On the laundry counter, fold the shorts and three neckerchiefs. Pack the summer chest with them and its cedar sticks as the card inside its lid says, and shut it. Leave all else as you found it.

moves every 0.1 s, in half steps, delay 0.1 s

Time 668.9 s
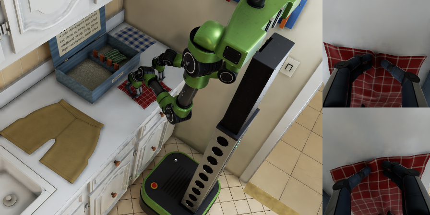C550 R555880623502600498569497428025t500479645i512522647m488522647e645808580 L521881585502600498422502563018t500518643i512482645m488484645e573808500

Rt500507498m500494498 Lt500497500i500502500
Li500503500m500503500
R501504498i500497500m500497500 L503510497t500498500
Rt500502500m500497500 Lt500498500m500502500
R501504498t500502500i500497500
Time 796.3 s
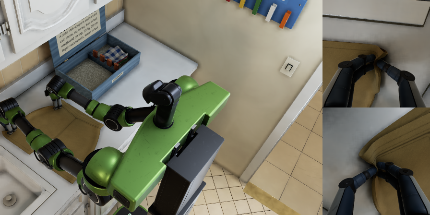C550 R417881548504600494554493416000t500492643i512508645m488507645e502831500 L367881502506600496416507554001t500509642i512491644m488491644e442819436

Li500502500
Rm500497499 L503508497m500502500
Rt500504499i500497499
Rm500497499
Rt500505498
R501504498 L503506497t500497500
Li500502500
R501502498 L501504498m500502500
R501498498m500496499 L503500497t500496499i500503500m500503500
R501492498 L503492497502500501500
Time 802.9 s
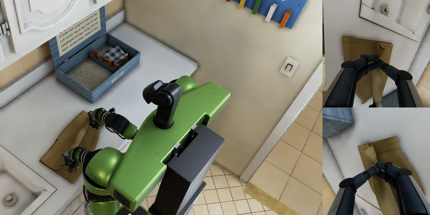C550 R472865515455583534565556448000t500493643i512507644m488507645e586858465 L453860450448582523425443534000t500506643i512493645m488493645e502856352

R518528489511492515500 L527546484508498515500
R515530492511490515500 L522548487507498517500
R512530492512490513500 L518546489507498517500
R510528495512490513500 L512544492507500517500
R507524495511492512500 L510538495507500514500
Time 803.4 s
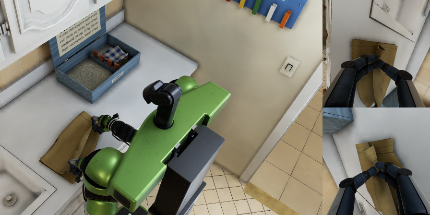C550 R474871514444574537561567458000t500493643i512507644m488507645e598854461 L457869448438574527432432530000t500506643i512493645m488493645e495852342

R505520497506494508500 L505532497
R501514498 L504522498
R500510500 L501514498
R500506500
hold
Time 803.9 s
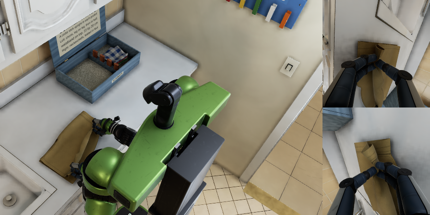C550 R475874513441571538560570462000t500493643i512507644m488507645e601853460 L458874447436571528435430528000t500506643i512493645m488493645e494851341

hold
R505508497 L505510497
R510516495 L511516494
R512520492 L515520492
R512518492 L514518491m500504499
R511514494t500501500i500501500m500499500 L511514494t500498499i500501499m500501499
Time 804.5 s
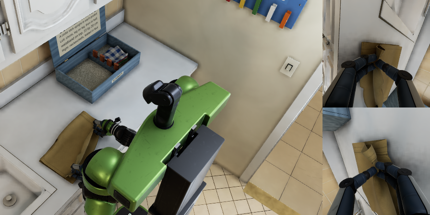C550 R476876512441571538560570462000t500493643i512507644m488507645e603852460 L460876446436571528435430528000t500506643i512493645m488493645e491851341

R510508495498500499500t500495502i500505502m500505501 L508508494t500504501i500496501m500497501
R508502497495504490500t500489502i500511502m500511501 L508504494495500490500t500512502i500489501m500489501
R510500495487508481500t500491502i500507501m500509501 L511500494492502479500t500509502i500493501m500493501
R512502492481510473500t500491501i500508501m500509501 L515500492487502470500t500510501i500491501m500490501
R518504489478510467500 L516502490485504466500t500505501i500496501m500495501
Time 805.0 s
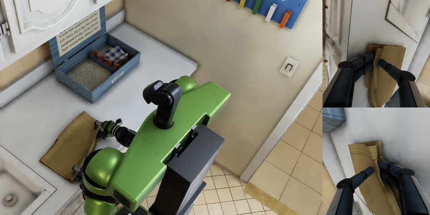C550 R479877511447576536563565457014t500484645i512515646m488515646e602853461 L462877445441576526430436531013t500516645i512485646m488486646e492851340

R520504486478510467500 L519504487483504464500t500504500i500496500m500496500
R520502486475512468500t500498500i500503500m500502500 L519502487483504464500i500497500m500497500
R520498486477512469500 L522498487485504466500t500502500m500498500
R519494487477512472500t500496500i500504500m500504500 L521492489484504467500t500504500i500496500m500496500
R515480489478510473500 L516480490487504470500
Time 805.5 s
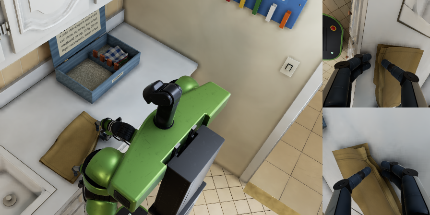C550 R484877508469592525571540442023t500479645i512520647m488520646e593856464 L467878442464592517417460539023t500521645i512480647m488480647e498852342

R512470492480510477500 L512470492488504474500i500497500
R507474495488508484500 L507474495492502482500
R504488498494504492500
hold
hold
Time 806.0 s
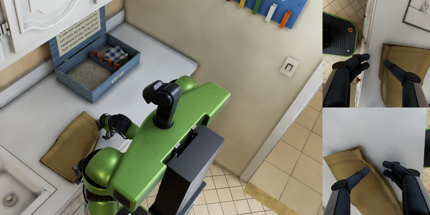C550 R486873507483597516572524435029t500476645i512523647m488523647e584859466 L469873440479597511413476543030t500524646i512477647m488477647e502854346

hold
R501498498 L500500500
R500490500e500488500 L500490500e499488502
R500476500e500474500 L500476500e499474502
R500460500e500458500 L503460500e499458502
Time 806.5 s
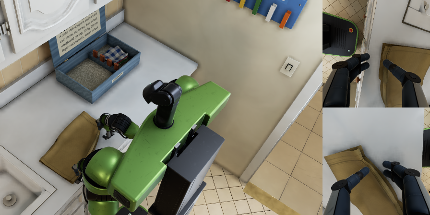C550 R486871507483597516572524435029t500476645i512523647m488523647e584857466 L469871440479597511413476543030t500524646i512477647m488477647e502852347

R501448498e497452500 L503448500e499452502
R501438498e493450502 L500438500e500452506
R500442500e494450500 L500442500e500452506
R500448500e497450500 L500448500e500450503
R500452500e500450500 L500452500e500450500
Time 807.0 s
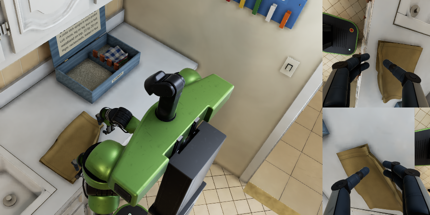C550 R486858507483597516572524435029t500476645i512523647m488523647e583846466 L469858440479597511413476543030t500524646i512477647m488477647e502842347

R500454500e500450500 L500454500e500450500
R500454500e500450500 L501454498e500450500
R500454500e500450500 L501454498e498450499
R500454500e501450498 L501454498e498450499
R501452498e500450500 L500452500e500450500
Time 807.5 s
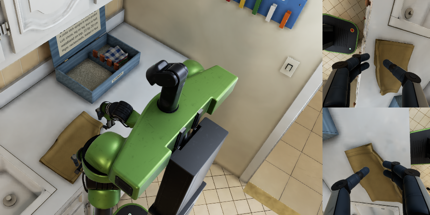C550 R486847507483597516572524435029t500476645i512523647m488523647e583836466 L469848440479597511413476543030t500524646i512477647m488477647e502831347

R501454498e501450498 L500454500e500450500
R501452498e500450500 L500452500e500450500
R502454501e501450498 L500454500e500450500
R502460501e504448498 L500460500e500448497
R500474500e507458498 L500474500e500456494
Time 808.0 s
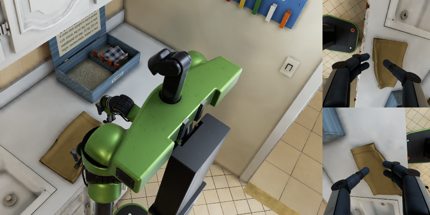C550 R486837507483597516572524435029t500476645i512523647m488523647e583824466 L469837440479597511413476543030t500524646i512477647m488477647e502820347

hold
hold
hold
R494506498498506499500t500498500i500503500m500502500 L494502500498500499500t500501500i500499500m500498500
R487512494496514499500t500496500i500505500m500504500 L483506501t500504500i500496500m500496500
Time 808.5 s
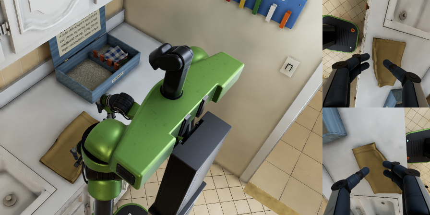C550 R486836507483597516571524434030t500475645i512523647m488523647e584821466 L469836440479597511413476543030t500524646i512477647m488477647e502816347

R475520492494524498500t500493500i500507500m500507500 L469510502498500496500m500496500
R468526488494532498500t500497500i500503500m500504500 L460512503497500495500t500504500i500496500m500497500
R464530487493536496500t500492500i500508500m500509500 L454512504498498493500t500504500i500496500m500496500
R462532485493538496500t500496500i500504500m500504500 L452514503498498493500t500504500i500496500m500496500
R462532485493538496500t500489500i500511500m500510500 L452514503497498495500t500505500i500495500m500495500
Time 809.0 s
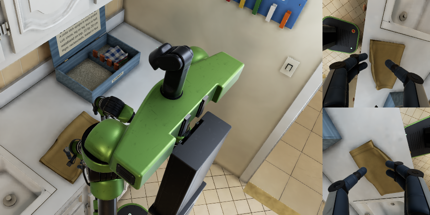C550 R479841504489598515555518418047t500467645i512532647m488532647e574823470 L460838441483598509412481543042t500530646i512471647m488471647e509818352

R464532484493538496500t500497500i500503500m500503500 L454514504495500493500
R462532483493538496500t500490500i500510500m500510500 L454514504495500493500t500505500i500495500m500495500
R464534484491538495500t500497500i500504500m500504500 L452514503497500492500
R464534484491538495500t500489500i500511500m500511500 L452514503497498495500t500505500i500494500m500494500
R464534484490538496500t500497500i500504500m500503500 L452514503497498495500i500496500m500496500
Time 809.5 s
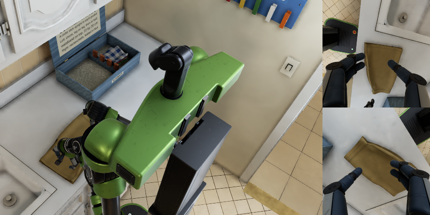C550 R471848501496599511529512405066t500458646i512541647m488541647e560823472 L450841442489599506411487543054t500536646i512465647m488465647e511820362

R464534484491538498500t500490500i500511500m500510500 L454514504497498495500t500506500i500494500m500494500
R465536482491538498500t500496500i500504500m500504500 L454514504497498495500t500504500i500497500m500496500
R465536482494538498500t500489500i500511500m500512500 L454514504498500493500t500506500i500494500m500494500
R465536482494538500500t500496500i500504500m500504500 L452514503498500493500t500503500i500496500m500496500
R465536482494538500500t500489500i500511500m500511500 L453514502495500493500t500506500i500494500m500494500
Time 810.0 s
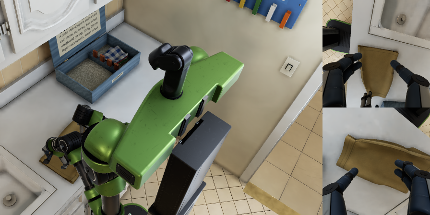C550 R463856497500600506500506400089t500446646i512553647m488553647e547822472 L439844443494600503410493542068t500543646i512458647m488458647e508822371

R466536481494538500500t500495499i500505499m500505499 L452514503495498493500t500504500m500496500
R466536481494538500500t500488499i500512499m500512499 L454514504495498493500t500506500i500494500m500494500
R466538481494538500500t500495500i500505500m500505500 L454514504497498495500i500496500m500496500
R466538481493538502500t500488500i500512500m500512500 L453514502497500495500t500506500i500494500m500494500
R469536481493538502500t500497500i500503500m500503500 L455514503497500495500t500504500
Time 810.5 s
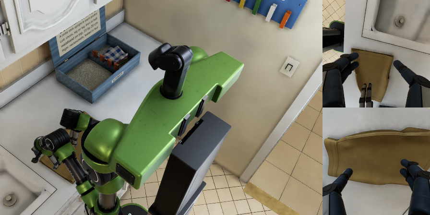C550 R455864493500600502471502404113t500434646i512565647m488564647e535819472 L429847444499600500409499542081t500550646i512452647m488451647e502823380

R475530483496532502500t500491500i500509500m500510500 L462512501497500495500t500504500i500495500m500496500
R482524487497524500500t500494500m500506500 L472508502498498496500i500497500m500497500
R491516492 L485504502
R495508496499506502500 L494502500
hold
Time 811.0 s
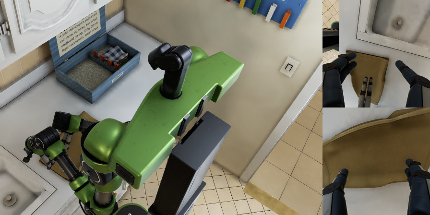C550 R451869490500600499456499410126t500425645i512574647m488574647e529817472 L423848444502600499409503541089t500554646i512447647m488447647e497823384

hold
hold
R503508500
R501516498
R501526498
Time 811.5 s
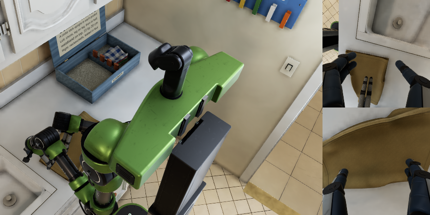C550 R451870490499600499456499410126t500425645i512574647m488574647e530817472 L423848444502600499409502541089t500554646i512447647m488447647e498823384

R501534498
R503538500
R503540500
R504534498
R503526497
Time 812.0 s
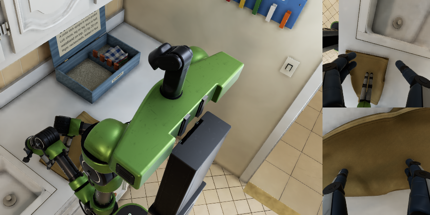C550 R451877490500600499456499410126t500425645i512574647m488574647e529817472 L423848444502600499409502541089t500554646i512447647m488447647e498823384

R501516498
hold
hold
R503502500
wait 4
R501504498
hold
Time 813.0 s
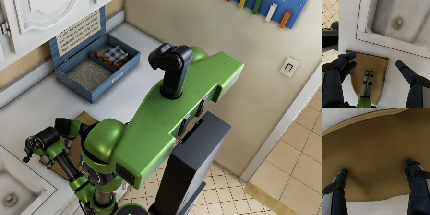C550 R451879490499600499456499410126t500425645i512574647m488574647e529817472 L423848444502600499409502541089t500554646i512447647m488447647e498823384

R501504498
R503504500
hold
R502506501500498500500
R499506502500494500500
R497504503500490500500
R496504505500484500500
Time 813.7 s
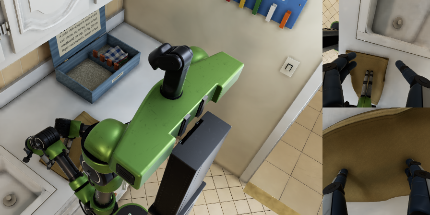C550 R451880490500600499458499409126t500425645i512574647m488574647e529817472 L423848444502600499409502541089t500554646i512447647m488447647e498823384

R495504506500480500500
R495506506500478500500
R496506507500478500500
R496506507500478500500i500499500
R496506507500476500500
